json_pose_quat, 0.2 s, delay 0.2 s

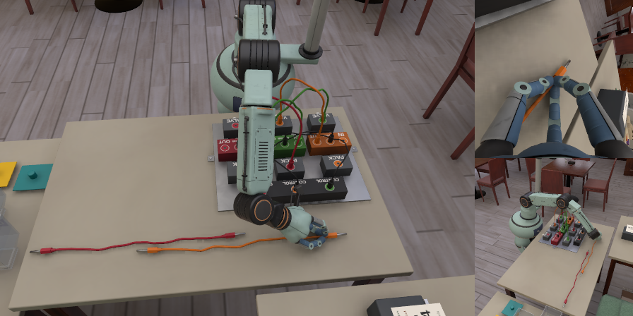R 595 188 17, -9 76 -64, 82 42 38, 2, tips 0 -9 148, 6 3 148, -9 7 148. Base. Camera 1067 -35 884, -65 -1 -76, -3 100 1
{"arm": {"position": [0.595, 0.188, 0.017], "rotation": [0.233, -0.407, -0.809, -0.354], "gripper": 0.002, "thumb": [0.000, -0.009, 0.148], "index": [0.006, 0.003, 0.148], "middle": [-0.009, 0.007, 0.148]}, "base": [0.000, 0.000, 0.000]}

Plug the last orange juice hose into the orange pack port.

{"arm": {"position": [0.595, 0.189, 0.040], "rotation": [0.232, -0.407, -0.810, -0.353], "gripper": 0.000, "thumb": [0.000, 0.002, 0.143], "index": [-0.003, -0.002, 0.142], "middle": [0.002, -0.001, 0.142]}}
